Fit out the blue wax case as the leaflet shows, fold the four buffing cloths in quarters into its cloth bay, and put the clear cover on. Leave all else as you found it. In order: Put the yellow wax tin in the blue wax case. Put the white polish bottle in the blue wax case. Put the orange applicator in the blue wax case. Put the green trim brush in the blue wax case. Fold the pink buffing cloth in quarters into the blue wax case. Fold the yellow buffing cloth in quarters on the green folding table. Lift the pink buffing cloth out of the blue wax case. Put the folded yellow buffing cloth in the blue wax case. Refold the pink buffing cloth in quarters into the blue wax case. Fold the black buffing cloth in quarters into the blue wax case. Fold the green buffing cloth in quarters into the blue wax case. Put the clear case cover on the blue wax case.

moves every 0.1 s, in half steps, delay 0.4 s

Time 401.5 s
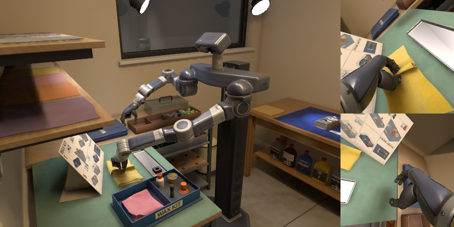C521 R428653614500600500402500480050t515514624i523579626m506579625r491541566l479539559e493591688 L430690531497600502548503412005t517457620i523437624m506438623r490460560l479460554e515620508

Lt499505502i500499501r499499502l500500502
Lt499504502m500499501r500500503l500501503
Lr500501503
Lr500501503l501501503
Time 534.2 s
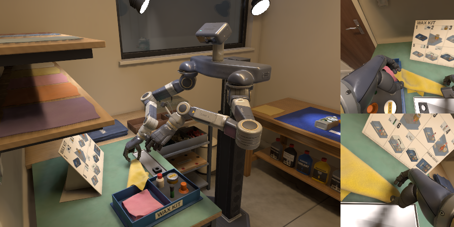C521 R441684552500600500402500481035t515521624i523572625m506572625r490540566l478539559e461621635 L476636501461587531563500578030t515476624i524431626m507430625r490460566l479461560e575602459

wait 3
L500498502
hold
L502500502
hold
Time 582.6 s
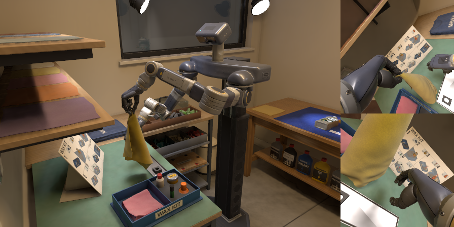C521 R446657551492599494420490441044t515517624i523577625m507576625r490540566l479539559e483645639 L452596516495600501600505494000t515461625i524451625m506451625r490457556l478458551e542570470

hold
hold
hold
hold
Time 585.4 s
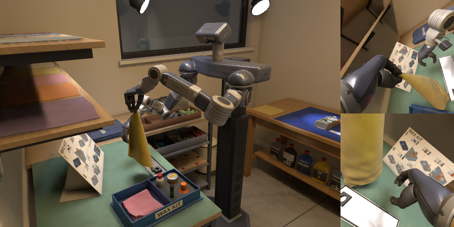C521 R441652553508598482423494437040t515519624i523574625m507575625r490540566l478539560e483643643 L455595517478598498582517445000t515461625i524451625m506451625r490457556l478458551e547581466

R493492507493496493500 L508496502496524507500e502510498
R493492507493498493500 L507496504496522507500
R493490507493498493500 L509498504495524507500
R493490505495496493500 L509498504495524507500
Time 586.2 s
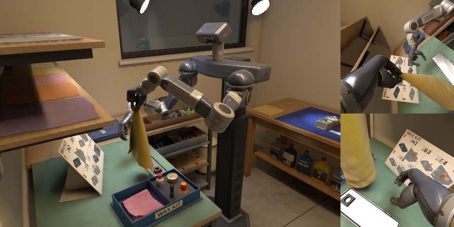C521 R437649556521594473426497433040t515519624i523574625m507575625r490540566l478539560e482641644 L457594518466594501553520417000t515461625i524451625m506451625r490457556l478458551e547587466

R493492507494496491500 L507498504495522507500
R493492507494496491500 L507498504496522507500
R493490505493496493500 L510496502496524507500
R493490505493498493500 L510496502495524507500e495498503
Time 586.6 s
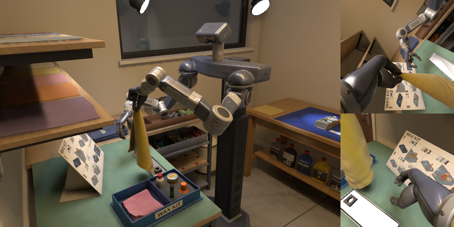C521 R435647557527591470428498430040t515519624i523574625m507575625r490540566l478539560e481640645 L458594519461592505535520409000t514461625i524451625m506451625r490457556l478458551e545590467

R493490505493496493500 L508498502495524507500
R493492507493496493500 L508498502495524507500
R493492507493496493500 L508496502496524507500
R493492507493498493500 L508496502496524507500
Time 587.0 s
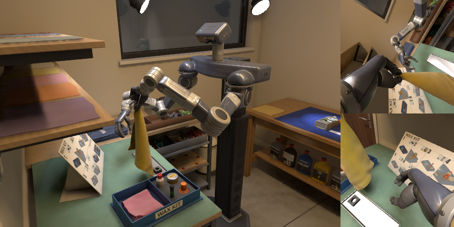C521 R433645557533588466430499429040t515519624i523574625m507575625r490540566l478539560e479639645 L459593519458590509520519404000t514461625i524451625m506451625r490457556l478458551e544591468

R493490507493498493500 L508498502495524507500
R493490505493496493500e489490502 L508498502495524507500
R493490505493496493500e487488502 L508496502495524507500
R493492507493496493500 L508496502496524507500
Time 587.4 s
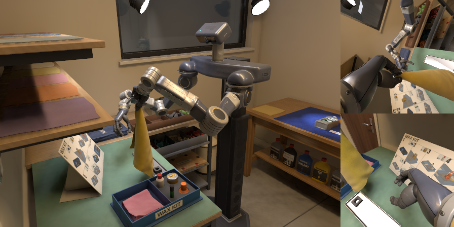C521 R432644559539584463432500427040t515519624i523574625m507575625r490540566l478539560e478638645 L460593520455588514501516401000t514461625i524451625m506451625r490457556l478458551e541591469

R493492505493496493500 L508496502496524507500
R493490505493496493500 L508498502495524507500
R493490505493496493500 L508498502495524507500
R493492505495498493500 L508498502496522507500e491488506
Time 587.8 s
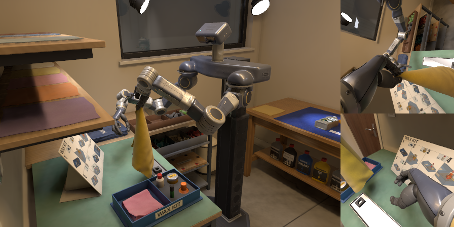C521 R430642560545580460434500425040t515519624i523574625m507575625r490540566l478539560e476636645 L461592520453586519482512402000t514461625i524451625m506451625r490457556l478458551e539591471

R495494505495498493500 L508498502496522507500
R497494504495498495500 L510498500495524507500
R500494502496498497500 L508496502495524507500
R498496502498498498500 L506496501497518505500
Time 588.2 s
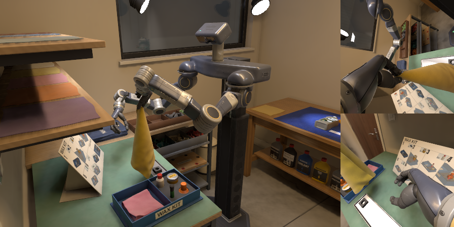C521 R427640561551575457436500423040t515519624i523574625m507575625r490540566l478539560e475635644 L462592521452584526462507408000t514461625i524451625m506451625r490457556l478458551e536589473

R498496502497498495500 L506498501497512504500
L506498499497508504500
R502498500500500500500
R504498501 L504498501500500500500
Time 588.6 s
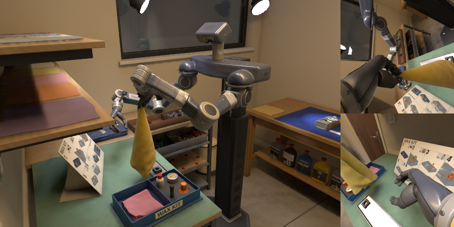C521 R427639561554572456437500422040t515519624i523574625m507575625r490540566l478539560e474634644 L463591521452582530448502414000t514461625i524451625m506451625r490457556l478458551e534587475

hold
L502500500
hold
hold
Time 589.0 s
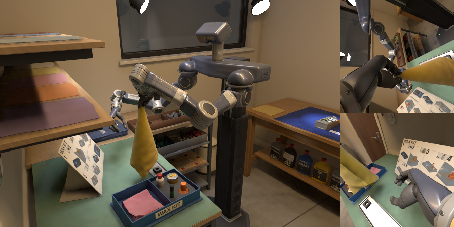C521 R426638561556570456438500422040t515519624i523574625m507575625r490540566l478539560e473634643 L463591521452582532445500417000t514461625i524451625m506451625r490457556l478458551e533587475

hold
hold
hold
hold
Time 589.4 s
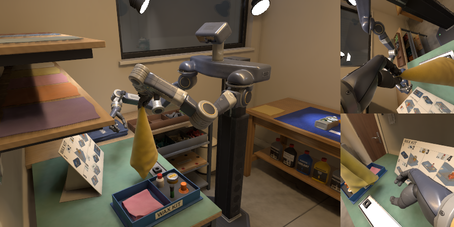C521 R426638562555571456438500422040t515519624i523574625m507575625r490540566l478539560e474634643 L463591521452582532445500417000t514461625i524451625m506451625r490457556l478458551e533587475

hold
hold
hold
hold
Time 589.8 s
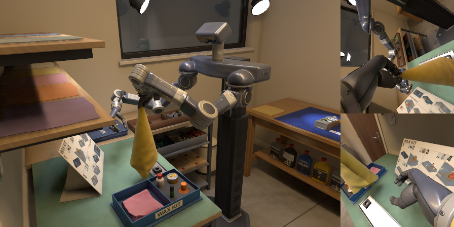C521 R426638562555571456438500422040t515519624i523574625m507575625r490540566l478539560e474634643 L463591521452582532445500417000t514461625i524451625m506451625r490457556l478458551e533587475

hold
hold
hold
hold
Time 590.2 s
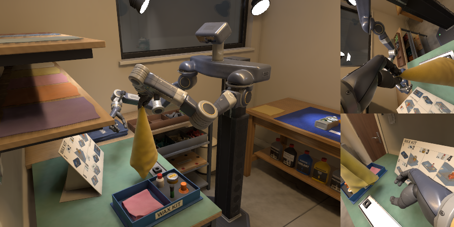C521 R426638562555571456438500422040t515519624i523574625m507575625r490540566l478539560e474634643 L463591521452582532445500417000t514461625i524451625m506451625r490457556l478458551e533587475

hold
hold
hold
hold
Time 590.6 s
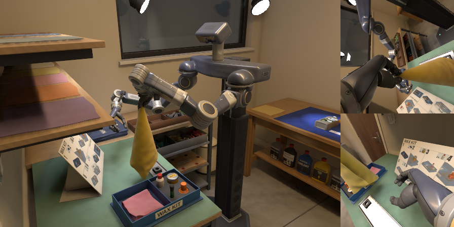C521 R426638562555571456438500422040t515519624i523574625m507575625r490540566l478539560e474634643 L463591521452582532445500417000t514461625i524451625m506451625r490457556l478458551e533587475

hold
hold
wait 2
R508500491501496496500t500504500i500496500m500496500
R514504480500490492500t500505500i500498500m500497500l501500499
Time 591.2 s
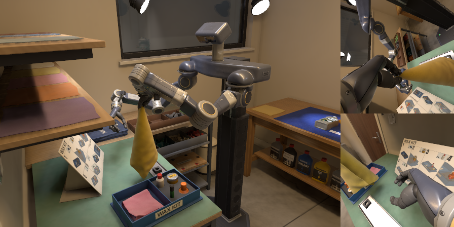C521 R426638562555571456438500422040t515519624i523574625m507575625r490540566l478539560e474634643 L463591521452582532445500417000t514461625i524451625m506451625r490457556l478458551e533587475

R521508467500484488500t500503500i500498500m500497500l501500500
R524510462501480486500t500504500i500498500m500498500
R527510458499480484500t501511498i500494499m500494498r500500497l500500498
R527510458499480484500t500502500i500499500m500498500r500499500l499500500
R528510461501480484500t500497500m500501500r500500501l500500501
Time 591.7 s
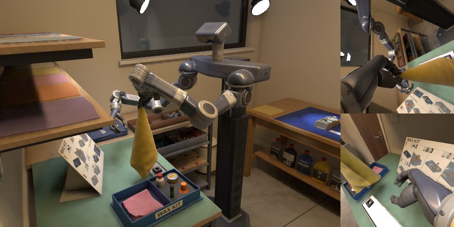C521 R429640557564566461445505417033t515523624i523572625m507571625r490540566l479539559e471633640 L463591521452582531445500417000t514461625i524451625m506451625r490457556l478458551e533587475

R526510460501480484500t499493501m500503501l500500501
R526510460499480484500
R529510459499480484500
R529510459501480484500e479478449
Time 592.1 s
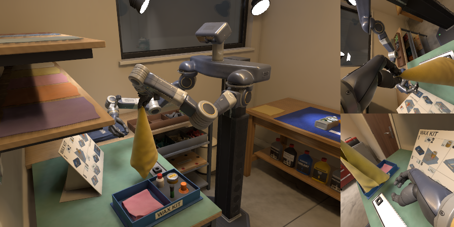C521 R434642549576559471458510410027t516527624i523569625m507569625r490540565l478539559e467630632 L463591521452582531445500417000t514461625i524451625m506451625r490457556l478458551e533587475

R526510460501482484500e480476447
R521510467500486488500 L504498501
R517506477500488492500
R510502490
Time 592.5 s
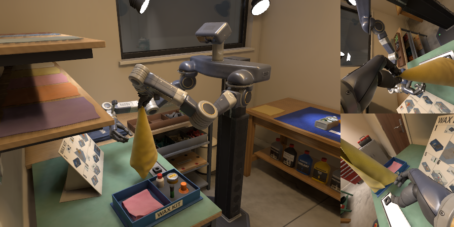C521 R440644541586548484474515405032t515523624i523570625m507570625r490540566l478539560e463627622 L463592521452582531445500417000t514461625i524451625m506451625r490457556l478458551e533587475

hold
hold
hold
hold
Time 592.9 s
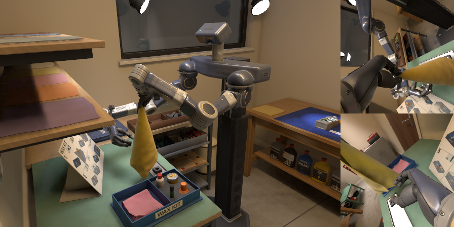C521 R443645536590542492484516403032t515523624i523570625m507570625r490540566l478539560e461624614 L463591521452582532445500417000t514461625i524451625m506451625r490457556l478458551e533587475

hold
hold
hold
hold
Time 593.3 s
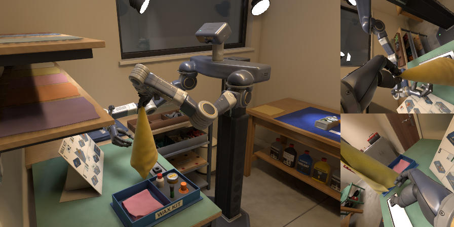C521 R443645536590542491483516403032t515523624i523570625m507570625r490540566l478539560e461624614 L463591521452582532445500417000t514461625i524451625m506451625r490457556l478458551e533587475

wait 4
R511498498t500502500m500499500
R521498496t501508499i500497500m500496499r500500498l501500499
R529500496t500503500i501500500m500499500r500500499l501500500
R533500496t500508498i500496499m500496499r500500498l500500499
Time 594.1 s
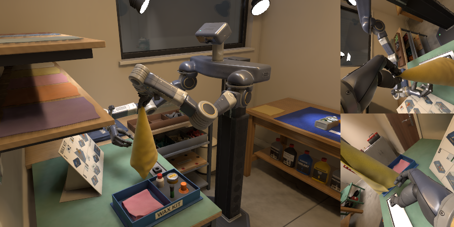C521 R443645536590542491483516403032t515523624i523570625m507570625r490540566l478539560e461624614 L463591521452582532445500417000t514461625i524451625m506451625r490457556l478458551e533587475

R536500495t499497501i500500501m500501501r500500501l500500501
R536500493i500500501
R538500493
R536500495
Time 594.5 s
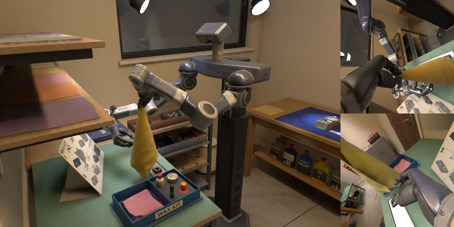C521 R448646535590542491483516403026t515528624i524569625m507568625r490540565l479539559e463628616 L463591521452582532445500417000t514461625i524451625m506451625r490457556l478458551e533587475

R527498495
R519500498
hold
hold
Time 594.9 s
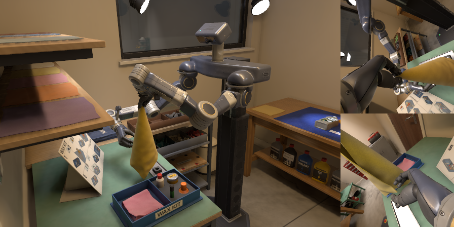C521 R455646533590542491483516403028t515526625i524569626m507569626r490540566l479539560e467632619 L463591521452582532445500417000t514461625i524451625m506451625r490457556l478458551e533587475

R502498500
hold
Rt500505500i500494500m500495500
Rt500506500i500493500
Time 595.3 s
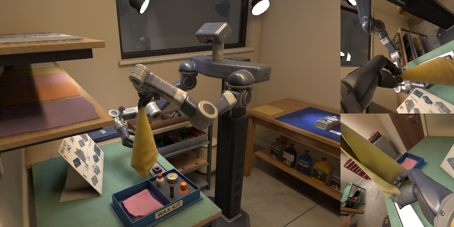C521 R458646533590542491483516403028t515525625i524569626m507569626r490540566l479539560e468633619 L463591521452582532445500417000t514461625i524451625m506451625r490457556l478458551e533587475

Rt500506500i500493500m500494500
Rt500506500i500493500m500494500
Rt500505500i500493500m500494500
Rt500505500i500493500m500494500
Rt500506499i500493499m500494499
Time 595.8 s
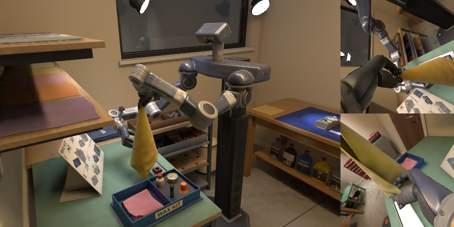C521 R458646533590542491483516403016t515531625i524562626m507563626r490540566l479539560e468633619 L463591521452582532445500417000t514461625i524451625m506451625r490457556l478458551e533587475

Rt500506500i500493499m500494500
Rt500505500i500493499m500494500
Rt500505500m500495500
Rt500508499m500493499
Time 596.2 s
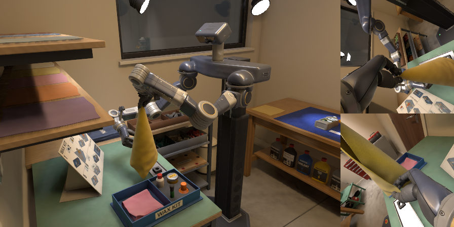C521 R458646533590542491483516403001t515538624i524553626m507555625r490540566l479539560e468633619 L463591521452582532445500417000t514461625i524451625m506451625r490457556l478458551e533587475

Rt501506498i498497499m499496498
Rt501513496i497494498m499493497r500500498l500500498
Rt502518494i497491497m498491495r500500497
Rt502520493i497491496m499490495l501500497
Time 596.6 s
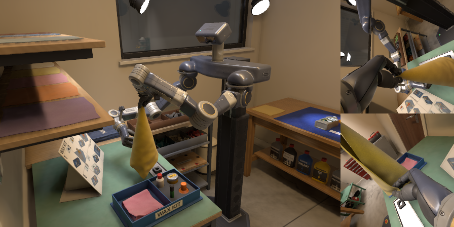C521 R458646533590542491483516403000t515538626i525550626m507553627r490540566l479539560e468633619 L463591521452582532445500417000t514461625i524451625m506451625r490457556l478458551e533587475

Rr500500497l501501497
Rr500500497
Rr500500497l501500498
Rr500500497l500500498
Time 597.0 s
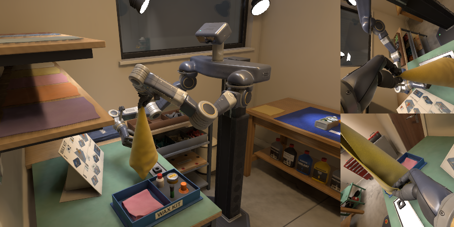C521 R458646533590542491483516403000t515539625i524550626m506551626r490540563l479539557e468633619 L463591521452582532445500417000t514461625i524451625m506451625r490457556l478458551e533587475

Rl500500498
Rr500501497l500500498
Rl500501498
Rr500501498
Rl500501499
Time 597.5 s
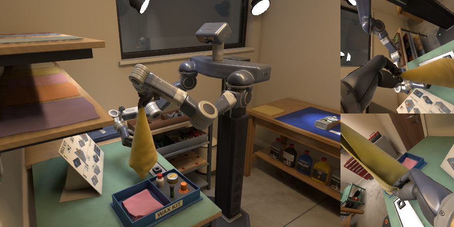C521 R458646533590542491483516403000t515539625i524550626m507552626r490540560l479540554e468633619 L463591521452582532445500417000t514461625i524451625m506451625r490457556l478458551e533587475

Rr499501499l500501499
hold
Rr500501499
Rr500501499
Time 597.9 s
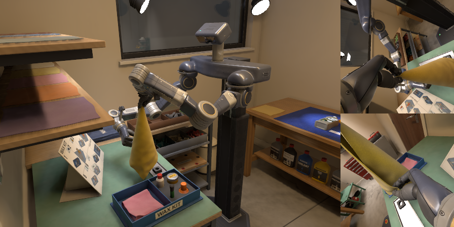C521 R458646533590542491483516403000t515539625i524550626m507552626r490541557l478541552e468633619 L463591521452582532445500417000t514461625i524451625m506451625r490457556l478458551e533587475

R502498502 L504498501502498500500
R501496506502502502500 L504498501502492498500
R498492512503504505500 L504500499503486496500
R495492517502506509500 L506500499505478495500
R492492521504506509500 L506500499507474493500
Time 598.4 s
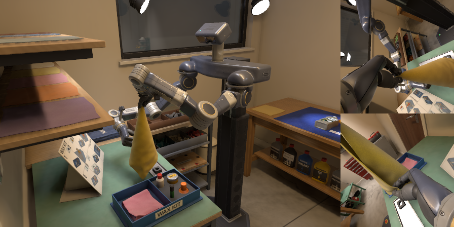C521 R458646533590542491483516403000t515539625i524550626m507552626r490542556l478542551e468633619 L463591521452582532445500416000t514461625i524451625m506451625r490457556l478458551e533588475

R494490521504506509500e495494524 L506500499507474493500e522510484
R492488521504508511500 L506500499507474493500
R492488521504508511500 L506498499507474493500
R494486521504506509500 L506498501507474493500
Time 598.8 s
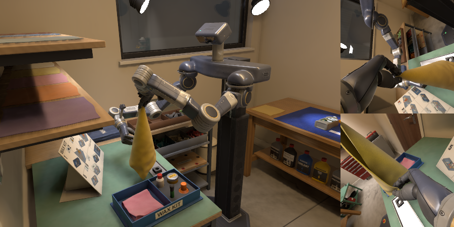C521 R456645536587547489478518404000t515539625i524550626m507552626r490543556l478542551e468634623 L464592521451583527461506408000t514461625i524451625m506451625r490457556l478458551e536590472

R494486519504506509500 L506500499507474493500
R492486519506508509500 L506500499507474493500
R492486519506506511500 L506498499505472493500
R494484519504506511500 L506500499505472493500e521500488
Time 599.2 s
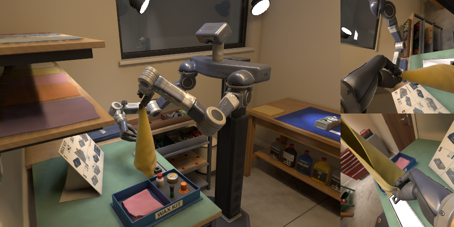C521 R454642541583554486471519406000t515539625i524550626m507552627r490543556l478542551e468633628 L464592520451584521480513403000t514461625i524451625m506451625r490457556l478458551e541593469

R495484517504506509500 L506500499507474493500
R495484517504508509500 L506500499507474493500
R495484517504508509500 L504500499507474493500
R495484517504506511500 L504500499507474493500
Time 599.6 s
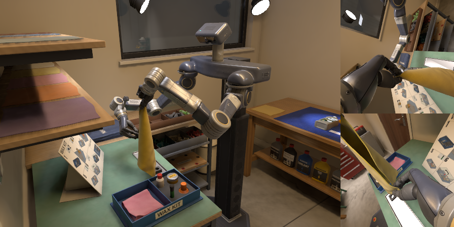C521 R452640545577561483465520409000t515539625i524550626m507552627r490543556l478542551e468632632 L465592520452586515501518402000t515461625i524451625m506451625r490457556l478458551e546594467

R495484517504506511500 L506502499507474493500
R495484517504506509500 L506502499505474493500e520494490
R495484515504506509500 L506502499505474493500
R495484515504506509500 L504502499507474493500
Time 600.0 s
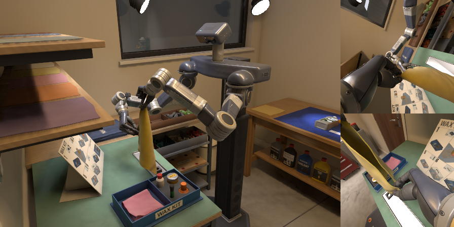C521 R450637548572567482458520411000t515540625i524550625m507552627r490543556l478542551e468631635 L466592519454588511522523405000t515461625i524451625m506451625r490457556l478458551e550595465

R495486515504508509500 L504504499507474493500
R497486516504508511500 L504504499507472493500
R497486516506506511500 L504504499505472493500
R495484513506506509500 L506506499505474493500e516486493
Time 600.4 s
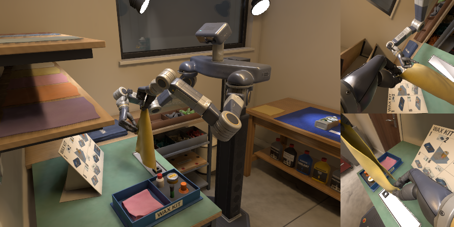C521 R448634551566572481453520414000t515540625i524550625m507552627r490543556l478542551e468630638 L466593519457590507539526412000t515460625i524451625m506451625r490457556l478458551e554594463

R495486513504506509500 L506506499507474493500
R498486512504508509500 L504508499507474493500
R498486512504508511500 L504510499505474493500
R498488512504506511500e495486513 L504508499505474493500
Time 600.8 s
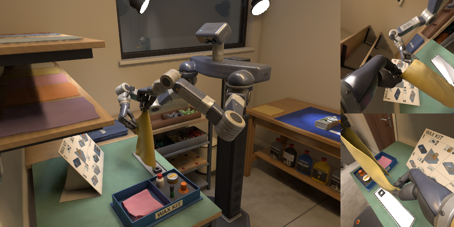C521 R446631554560578480447519417000t514540625i524550625m507552627r490543556l478542551e467628641 L467595518461592503558527423000t515460625i524451625m506451625r490457556l478458551e558592461

R498488512504506509500 L504508499507474493500
R497488514504506509500 L504510499507472493500
R498488512504506509500 L504512499505472493500e505482497
R498488510504508509500e496498501 L504512499505474493500e504478499
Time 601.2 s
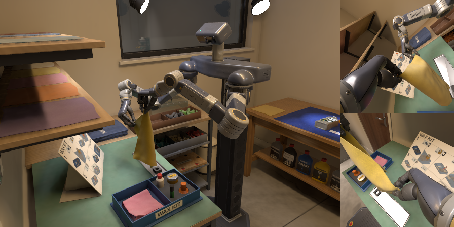C521 R445629557552583480441517421000t514540625i524550625m507552627r490543556l478542551e467626643 L468597518466594500575527439000t515460625i524451625m506451625r490457556l478458551e560590460

R498488510504508511500e498488508 L504510499507474493500
R498488510504506511500 L505512497507474493500
R498490510506506511500 L506514499505474493500
R500490508504508509500 L504514499505474493500
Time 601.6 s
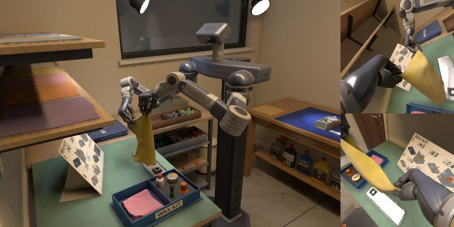C521 R444627559546587480436516425000t514540625i524550625m507552627r490543556l478542551e466625645 L468600517471596499586525455000t515460624i524450625m506451625r490457556l478458551e561586460

R500490508504508509500 L504514499507472493500
R498490508504506509500 L505516497508472491500
R499490506504506511500 L504516499506474491500
R501490506504506511500 L504516499505474493500
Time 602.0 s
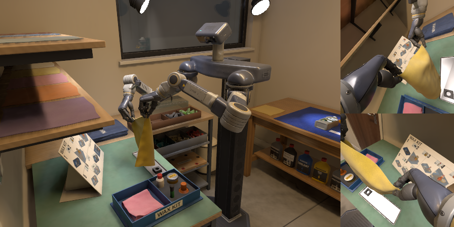C521 R442625561537591480430513429000t514540625i524550625m507552627r490543556l478542551e466622647 L469603517477597499595522477000t516460624i525450625m506452625r490457556l478458551e561583460

R501490506504508509500 L504516499505474493500
R501490506506508509500 L506516499507474493500e487490506
R501490504506506511500 L505516497507474493500e487490506
R503490505504506509500 L505516497505474493500e484488507
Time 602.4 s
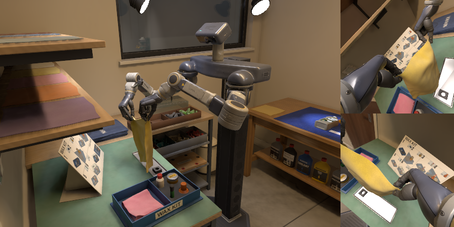C521 R441623563529594482426510433000t514540625i524550625m507552627r490543556l478542551e465621648 L470607516483599500599517498000t516460624i525450625m506452625r490457556l478458551e558581461

R503490505504508509500 L505516497505472493500
R502488502504508511500 L505516497505472493500
R502486500504506511500 L505516497507474493500
R504488501504506509500 L504518499507474493500
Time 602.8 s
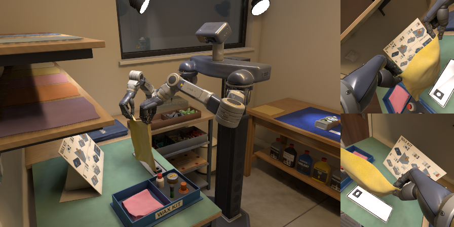C521 R441621564522596484423507437000t514540625i524550625m507552627r490543556l478542551e464618649 L470610516488599502598512516000t516460624i525450626m506452625r490457556l478458551e555579462

R504488501504506509500 L505518497505474493500
R504488501504506509500 L505514497505476493500
R504490501505506507500 L504510499505480495500
L504508501503488496500
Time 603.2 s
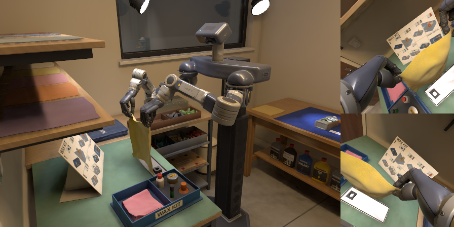C521 R441619564514598486419503442000t514540625i524550625m507552627r490543556l478542551e463615649 L471614515492600505593506536000t516460624i525450626m506452625r490457556l478458551e552579463

hold
R504498501500500502500
hold
hold
